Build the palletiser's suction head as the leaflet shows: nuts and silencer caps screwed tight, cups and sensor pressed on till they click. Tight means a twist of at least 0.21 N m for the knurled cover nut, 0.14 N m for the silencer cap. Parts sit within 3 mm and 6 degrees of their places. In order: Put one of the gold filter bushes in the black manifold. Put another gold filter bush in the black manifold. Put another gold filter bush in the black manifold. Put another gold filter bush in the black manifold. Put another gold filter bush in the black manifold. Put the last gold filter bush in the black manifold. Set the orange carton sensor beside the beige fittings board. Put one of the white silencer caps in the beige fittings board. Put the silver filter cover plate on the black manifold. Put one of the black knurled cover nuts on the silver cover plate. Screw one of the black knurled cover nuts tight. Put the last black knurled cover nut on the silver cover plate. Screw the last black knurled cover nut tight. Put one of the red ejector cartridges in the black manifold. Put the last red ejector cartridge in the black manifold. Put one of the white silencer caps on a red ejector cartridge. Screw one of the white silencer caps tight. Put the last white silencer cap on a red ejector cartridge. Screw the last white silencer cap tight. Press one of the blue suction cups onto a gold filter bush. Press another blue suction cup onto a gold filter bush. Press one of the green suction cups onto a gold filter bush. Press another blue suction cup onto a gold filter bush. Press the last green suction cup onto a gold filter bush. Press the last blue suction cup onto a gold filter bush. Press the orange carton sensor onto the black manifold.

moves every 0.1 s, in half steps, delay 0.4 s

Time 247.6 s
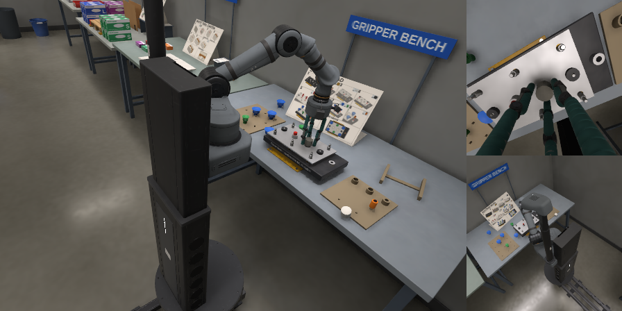C536 R597659510500600499585499447043e549554500

R500500500500382500500
R500500500500382500500
R500500500500384500500e502496500
R500500500500384500500
R500500500500384500500
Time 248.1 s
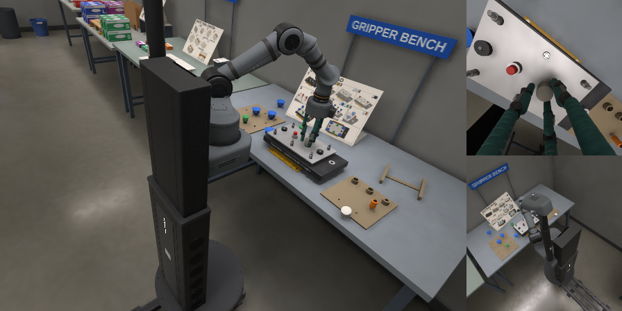C536 R597659511500600500585500552043e550553500

R500500500500384500500
R500500500500384500500
R500500500500384500500e502500500
R500500500500384500500
R500500500500384500500
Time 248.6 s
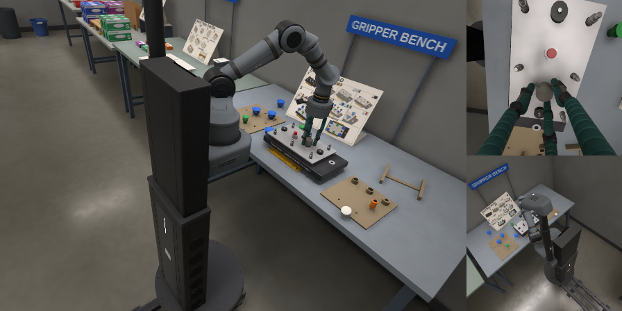C536 R597659511500600500490500599043e551551500

R500500500500384500500
R500500500500384500500
R500500500500382500500
R500500498498384500500
R500500498500384500500
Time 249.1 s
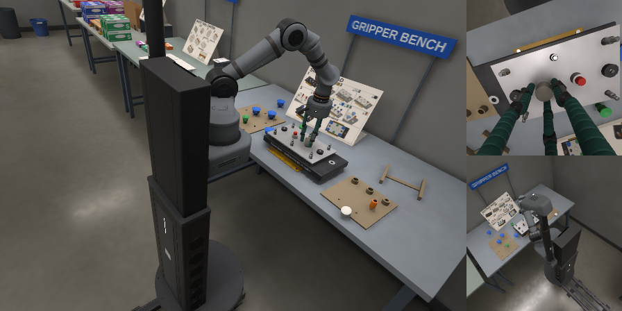C536 R597659511500600500406500535043e552549500

R500500500500384500500e502496500
R500500500500392500486
R500500500500432500500
R500500500500486500500
R500500500500548500500
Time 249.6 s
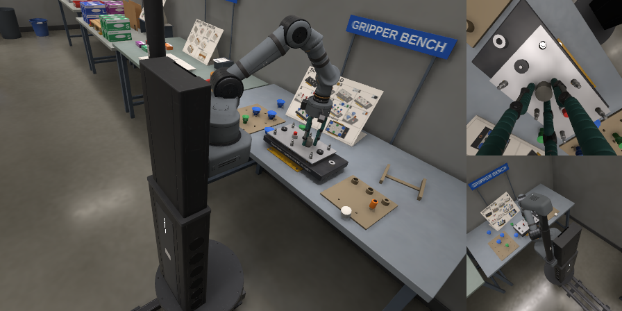C536 R597659510500600500427500431043e555547500

R498500500500594500500
R498500500500614500500
R498500500500618502493
R498500500500618502504e488512499
R498500500500618500500
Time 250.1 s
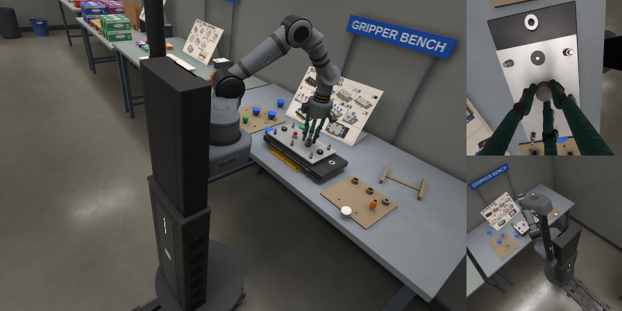C536 R597659510500600500456500410034e555546500

R498500500500616500500
R498500500500616502500
R498500500500616502500
R498500500500616500500
R498500500500616500500
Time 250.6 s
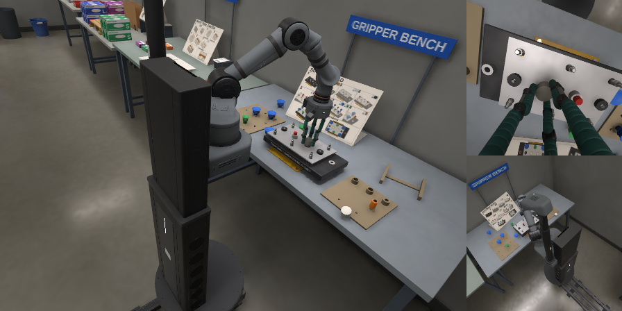C536 R597659510500600500400500499034e553549500

R498500500502618500500e492510498
R498500500500616500500
R500500500500616500500
R500500500502616500500
R500500500500618500500
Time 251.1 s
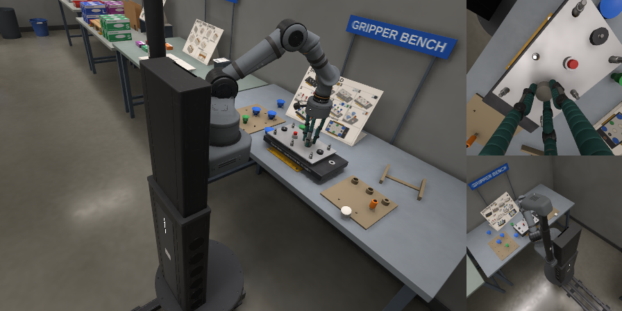C536 R597659510500600500455500589034e552550500

R498500500500618500500e492510500
R498500500502616500500
R498500500500616500500
R500500500500616500500
R498500500500618500500
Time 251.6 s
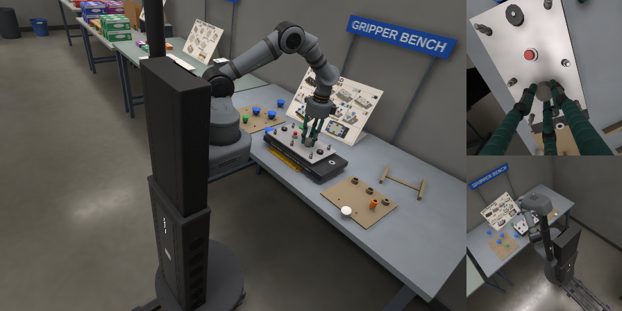C536 R597659511500600500560500580034e550552500

R498500500500616500500
R498500500500616500500
R498500500500618500500
R498500500500616500500
R498500500500608500500
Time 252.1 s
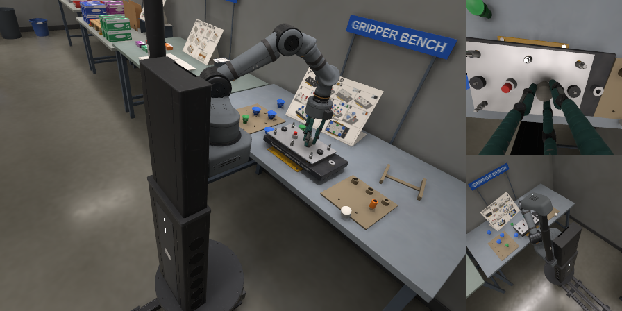C536 R597659510500600499598499481034e549554500

R498500500500566500500
R498500500500524500500
hold
hold
R498500500500498500514
